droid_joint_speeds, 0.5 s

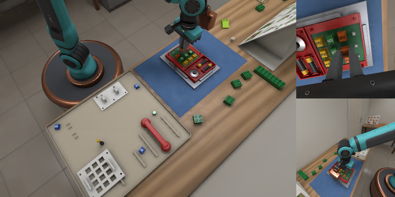R joints -21 5 104 0 71 -54, 652 224 68, 0 0 -100, -96 26 0, 14. Camera 846 -274 646, -27 33 -91, 81 59 -3

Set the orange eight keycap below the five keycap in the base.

[0.00, 0.00, 0.01, 0.00, 0.00, 0.00, 1.00]
